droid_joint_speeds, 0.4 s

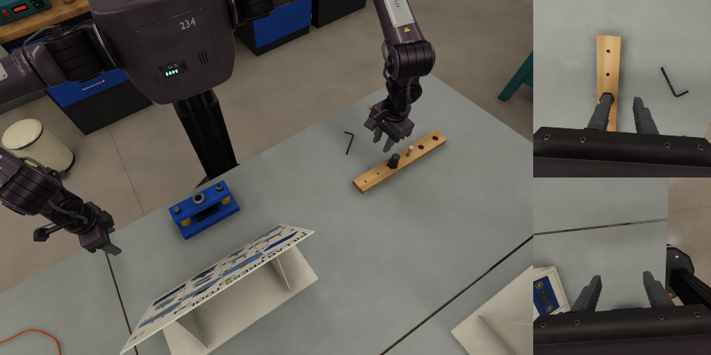R joints 113 83 -126 120 -77 -4 31, 360 -366 123, 0 0 -100, -100 -8 0, 60. L joints 117 72 -132 97 -73 6 28, 440 431 134, 0 0 -100, -100 -8 0, 32. Torso joints 821. Base. Camera 817 -53 856, -51 16 -85, 43 90 -9

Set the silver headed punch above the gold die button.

[0.00, 0.00, 0.00, 0.00, 0.00, 0.00, 0.00, 0.46, -0.36, -0.05, 0.13, -0.82, 0.13, 0.18, -0.69, 0.71, -0.001, 0.000, 0.000, 0.000]
